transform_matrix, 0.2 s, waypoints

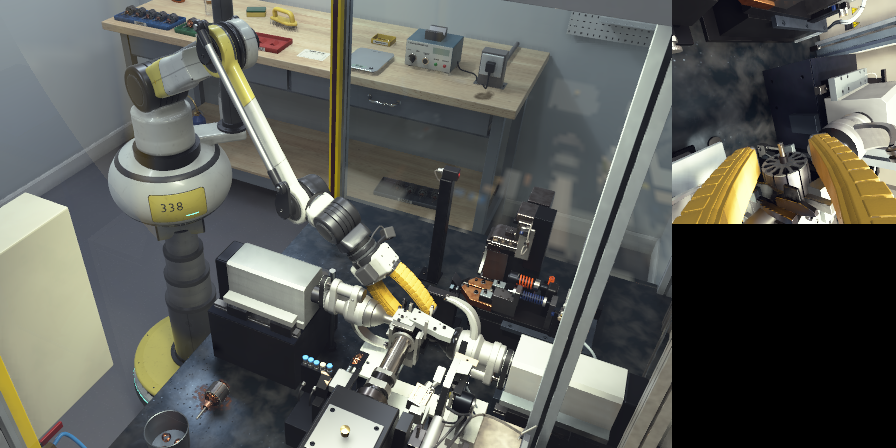R 763 410 229, 54 51 -67, 48 47 74, 50. Camera 1570 -62 1145, -76 27 -60, 32 95 2
matrix: -0.691 0.476 0.544 0.763 0.722 0.470 0.507 0.410 -0.014 0.744 -0.668 0.229; gripper: 0.050

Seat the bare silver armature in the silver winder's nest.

matrix: -0.685 0.478 0.550 0.753 0.728 0.474 0.495 0.419 -0.025 0.739 -0.673 0.228; gripper: 0.020
